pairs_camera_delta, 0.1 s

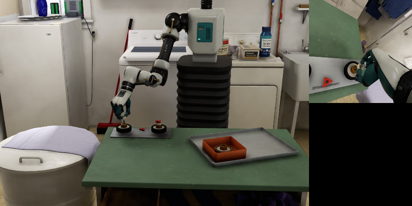R -151 76 1698, 1 95 31, -54 27 -80, 9, tips 18 30 106, 18 63 108, 6 45 63, -10 42 56, -22 41 51. Base. Camera 1494, -1 -95 -31

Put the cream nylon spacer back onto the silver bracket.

position x=+1 y=+11 z=+5 rotation rx=+0.1 ry=+4.5 rz=+1.4 grip=-9 thumb thumb_x=+0 thumb_y=+6 thumb_z=-3 index index_x=+1 index_y=-9 index_z=-4 middle middle_x=+0 middle_y=+0 middle_z=+0 ring ring_x=+0 ring_y=+0 ring_z=+0 little little_x=+1 little_y=-1 little_z=+1 | base forward=+0 left=+0 turn_left=+0.0
